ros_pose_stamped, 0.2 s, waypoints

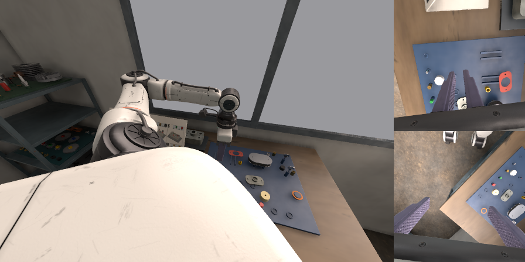R 440 5 423, 0 0 -100, 0 100 0, 128. L 327 410 150, 0 1 -100, 51 86 0, 18. Base. Head 70 38. Camera 99 81 586, 27 74 -61, 94 -34 0
right_pose: {position: {x: 0.4404, y: 0.0047, z: 0.4234}, orientation: {x: 0.000, y: 1.000, z: 0.000, w: 0.000}}
right_gripper: {position: 0.1280}
left_pose: {position: {x: 0.3272, y: 0.4096, z: 0.1497}, orientation: {x: -0.267, y: -0.964, z: -0.002, w: 0.001}}
left_gripper: {position: 0.0179}
base: {forward: 0.0000, left: 0.0000, turn_left: 0.000}
head: {pan: 1.220, tilt: 0.662}

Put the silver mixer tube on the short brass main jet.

right_pose: {position: {x: 0.4406, y: 0.0047, z: 0.4233}, orientation: {x: 0.000, y: 1.000, z: 0.000, w: 0.000}}
left_pose: {position: {x: 0.3298, y: 0.3623, z: 0.1298}, orientation: {x: -0.282, y: -0.960, z: -0.002, w: 0.001}}
head: {pan: 1.219, tilt: 0.662}
